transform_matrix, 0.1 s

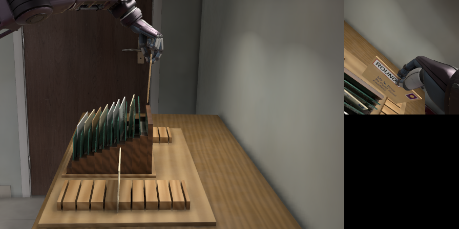R 626 -33 357, 4 -2 -100, 100 1 4, 0, tips 12 34 104, 19 45 105, 6 44 106, -8 35 47, -18 35 43. Base. Camera 574 -1237 521, 10 96 -26, 100 -9 4
matrix: -0.008 0.999 0.042 0.626 1.000 0.009 -0.017 -0.033 -0.018 0.042 -0.999 0.357; gripper: 0.000; thumb: 0.012 0.034 0.104; index: 0.019 0.045 0.105; middle: 0.006 0.044 0.106; ring: -0.008 0.035 0.047; little: -0.018 0.035 0.043
base: 0.000 0.000 0.000

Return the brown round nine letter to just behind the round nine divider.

matrix: -0.009 0.999 0.040 0.605 1.000 0.010 -0.016 0.016 -0.017 0.040 -0.999 0.361; thumb: 0.014 0.046 0.099; index: 0.018 0.039 0.103; middle: 0.005 0.037 0.102; ring: -0.009 0.035 0.047
